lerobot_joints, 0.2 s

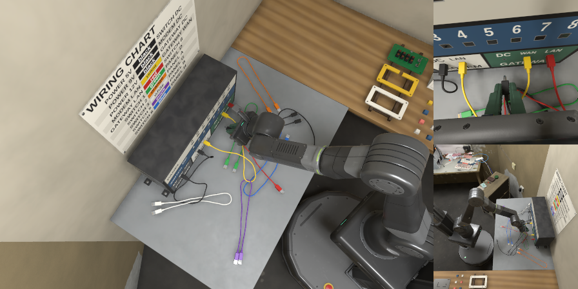R joints -19 43 84 -5 20 8, 686 141 843, 52 15 -84, 27 -96 0, 12. Torso joints 358. Base. Camera 436 434 1878, 23 -20 -95, -68 -73 -1
{"j1.pos": -19.1, "j2.pos": 43.2, "j3.pos": 84.4, "j4.pos": -5.2, "j5.pos": 19.8, "j6.pos": 7.8, "grip.pos": 11, "t1.pos": 358.2, "forward.pos": 0.0, "left.pos": 0.0, "turn_left.pos": 0.0}

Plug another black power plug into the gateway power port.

{"j1.pos": -19.2, "j2.pos": 46.2, "j3.pos": 81.2, "j4.pos": -6.9, "j5.pos": 19.8, "j6.pos": 9.5, "grip.pos": 0, "t1.pos": 358.2, "forward.pos": 0.0, "left.pos": 0.0, "turn_left.pos": 0.0}
